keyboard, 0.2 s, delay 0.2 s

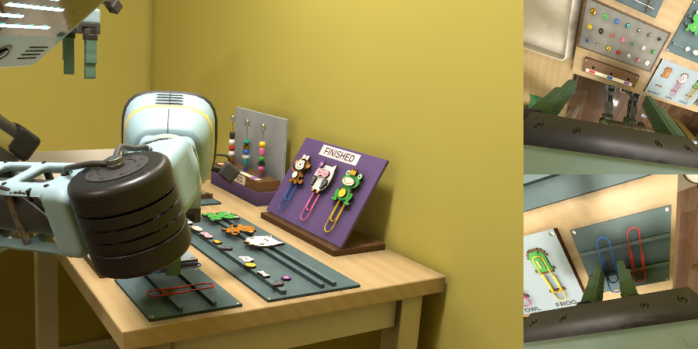R -116 321 897, 0 100 0, 48 0 -88, 22. L -363 82 1339, 0 100 0, 57 0 -82, 110. Base. Camera 346, 1 20 98, 100 -5 0

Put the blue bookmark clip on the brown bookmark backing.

R> a22 r2 w38 x4
